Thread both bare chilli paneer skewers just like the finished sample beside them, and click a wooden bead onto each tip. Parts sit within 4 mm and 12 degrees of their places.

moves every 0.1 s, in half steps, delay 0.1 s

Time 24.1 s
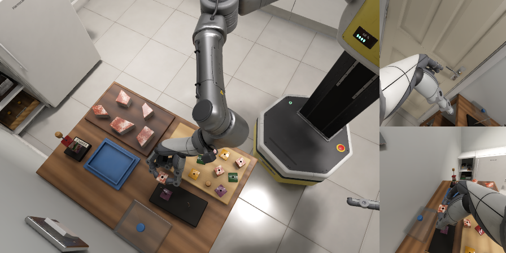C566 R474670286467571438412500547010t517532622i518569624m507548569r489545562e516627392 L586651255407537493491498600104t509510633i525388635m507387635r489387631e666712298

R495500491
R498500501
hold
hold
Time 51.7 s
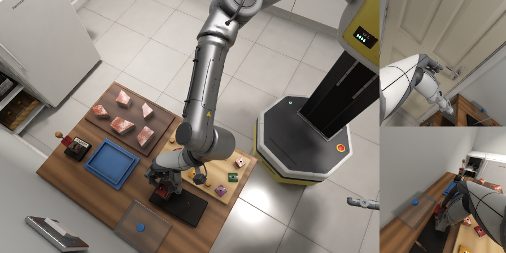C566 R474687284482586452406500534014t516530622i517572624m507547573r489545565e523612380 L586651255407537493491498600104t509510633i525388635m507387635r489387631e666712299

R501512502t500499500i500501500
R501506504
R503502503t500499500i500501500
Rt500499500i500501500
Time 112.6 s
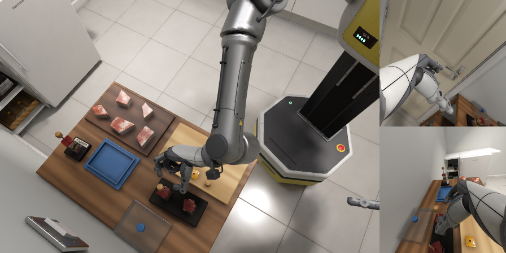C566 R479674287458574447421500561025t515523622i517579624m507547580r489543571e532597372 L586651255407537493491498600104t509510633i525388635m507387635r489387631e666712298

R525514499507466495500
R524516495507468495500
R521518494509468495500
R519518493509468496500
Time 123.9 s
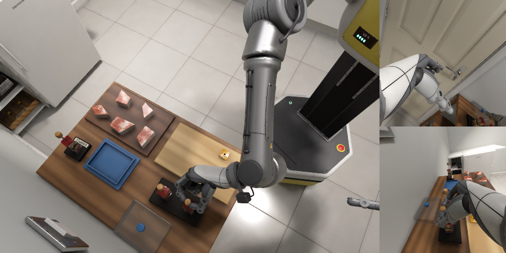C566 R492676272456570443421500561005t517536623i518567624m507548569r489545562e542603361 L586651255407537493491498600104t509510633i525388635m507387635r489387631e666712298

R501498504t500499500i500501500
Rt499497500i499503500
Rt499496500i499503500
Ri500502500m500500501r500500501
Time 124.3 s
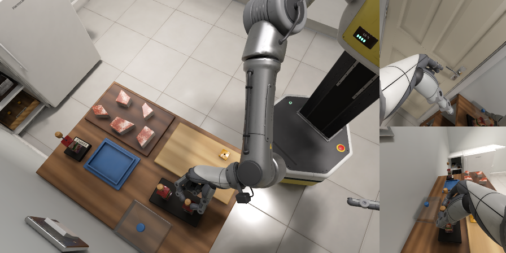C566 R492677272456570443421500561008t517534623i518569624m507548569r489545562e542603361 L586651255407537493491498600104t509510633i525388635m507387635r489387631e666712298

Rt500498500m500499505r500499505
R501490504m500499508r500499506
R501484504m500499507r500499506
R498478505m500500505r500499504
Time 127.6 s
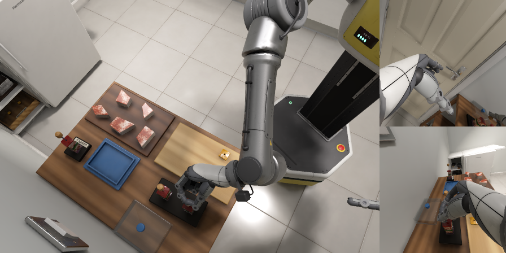C566 R491674273456569443421501561000t519547621i520557623m507548567r489546560e541602361 L586651255407537493491498600104t509510633i525388635m507387635r489387631e665712298

R500488506t498488501i498508500m500498509r500499507
Rt497484501i497513501m500498509r500498509
R503500503i498512501m500500507r500498507
R504514500m500501504
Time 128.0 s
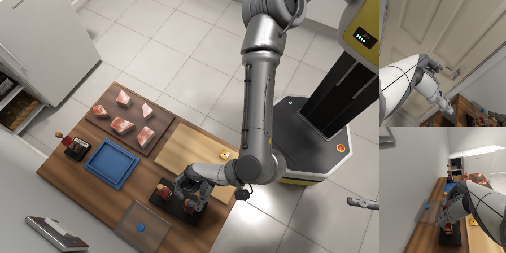C566 R491673273456570443421500561006t517535622i519567623m507546577r489544569e541600362 L586651255407537493491498600104t509510633i525388635m507387635r489387631e665712298

R504522500
R503518501t500499500i499500500
R501510504
R501502504
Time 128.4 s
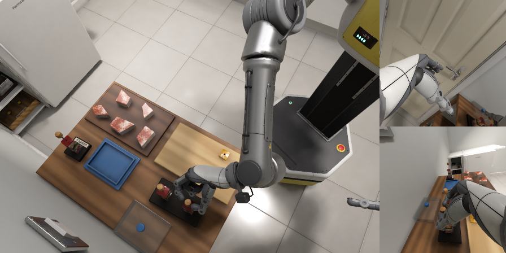C566 R491677272456570443421500561012t516531622i518571623m507547580r489543571e542603361 L586651255407537493491498600104t509510633i525388635m507387635r489387631e666712298

hold
Rt500502500i500499500
Rt501505500i501495500
hold
Rt501505500i501495500
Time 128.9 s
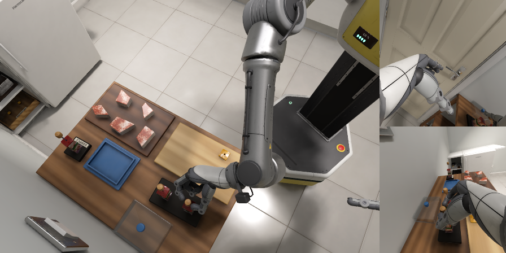C566 R492677272456570443421500561008t517534622i518568624m507547580r489543571e542604361 L586651255407537493491498600104t509510633i525388635m507387635r489387631e666712298

Rt500499500i500495500
Rt500501500i500499500
Rt500504499i500498499m500500498r500500499
Rm500500497r500500497
Ri500497499m500500496
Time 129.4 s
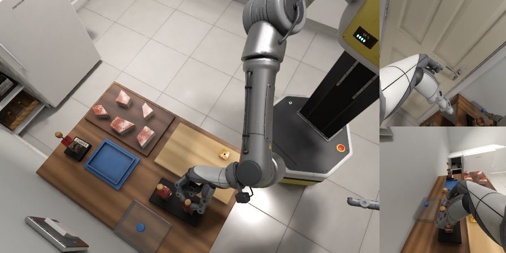C566 R492677272456570443421500561006t517535623i519566624m507547579r489543571e542604361 L586651255407537493491498600104t509510633i525388635m507387635r489387631e666712298

Rm500500497r500500497
R500496504m500500497r500501498
R500492504r500501498
R501490504
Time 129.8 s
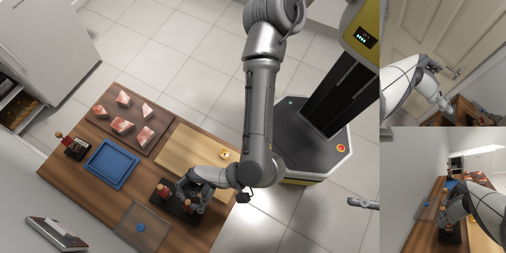C566 R492677272456570443421500561005t517535623i518566624m507547575r489544567e542603361 L586651255407537493491498600104t509510633i525388635m507387635r489387631e666712298

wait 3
Rt500502499i500499499
Rt500500499i500499500
Rt500499500i500501500
hold
Rt500499500i500501499
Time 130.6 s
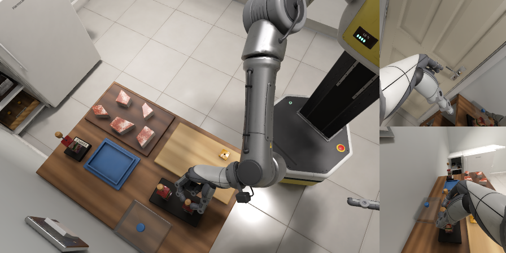C566 R492676272456570443421500561007t517534623i518567624m507547574r489544566e542603361 L586651255407537493491498600104t509510633i525388635m507387635r489387631e666712298

Rt500498500i500502500
Rt499495500i499505500
Rm500500503r500499503
Rm500500505r500499504
Rm500500505r500500504
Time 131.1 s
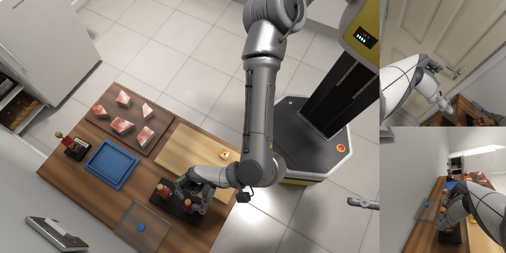C566 R492676272456570443421500561013t516530623i518572624m507547576r489543568e542603361 L586651255407537493491498600104t509510633i525388635m507387635r489387631e666712298

R504494509
R511490517
R522480530t500497500i500503500m500500501r500500501
R532468545t499494500i499506500e495450521
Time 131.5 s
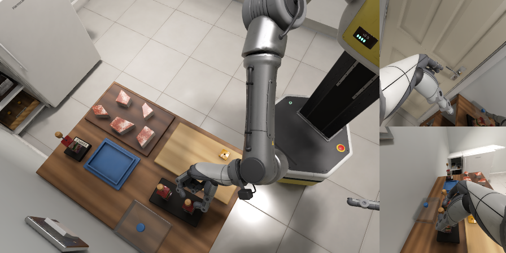C566 R493675275456569443421500561015t516529623i518572624m507547579r489544571e541601362 L586651255407537493491498600104t509510633i525388635m507387635r489387631e666712298

R542458555t499491500i499509500
R547452561t498490502i499510502
R548450563t498491504i499510505
R548450563i500507505
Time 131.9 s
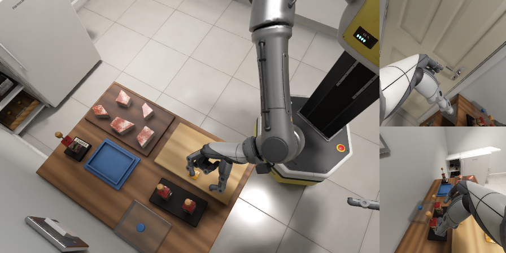C566 R504664288456569443421500561033t514517625i516586627m507547580r489544571e540583371 L586651255407536493491498600104t509510633i525388635m507387635r489387631e666712298

R547452561
R544454558
R538462548
R525474533t500498501
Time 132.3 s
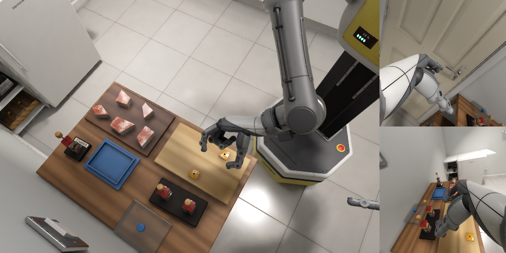C566 R512656299456569443421500561037t513515627i516589630m507547580r489544571e540574378 L586651255407537493491498600104t509510633i525388635m507387635r489387631e666712298

R513486518
R505494509
hold
hold
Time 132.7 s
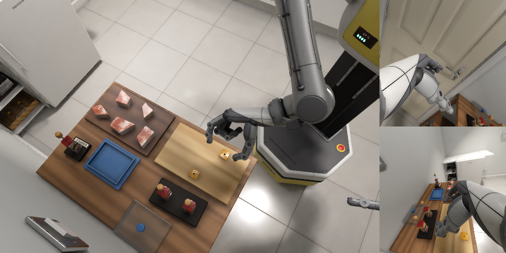C566 R514654302456569443421500561039t513513628i516589630m507547580r489544571e540570381 L586651255407537493491498600104t509510633i525388635m507387635r489387631e666712298

hold
hold
hold
hold
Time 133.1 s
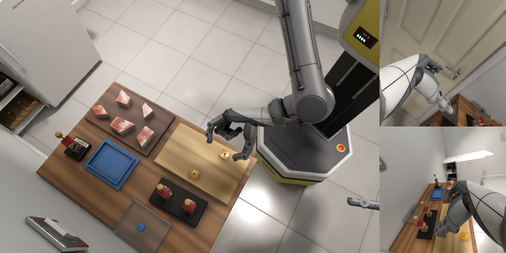C566 R514654302456570443421500561039t513513628i516589630m507547580r489544571e540570381 L586651255407537493491498600104t509510633i525388635m507387635r489387631e666712298

hold
hold
hold
hold
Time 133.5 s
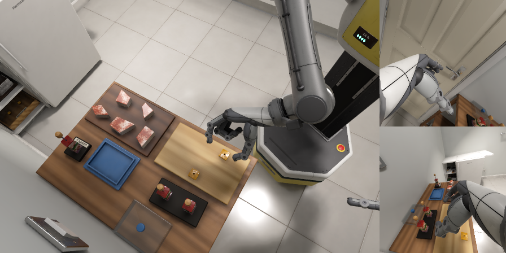C566 R514654302456570443421500561039t513513628i516589630m507547580r489544571e540570381 L586651255407537493491498600104t509510633i525388635m507387635r489387631e666712298

done
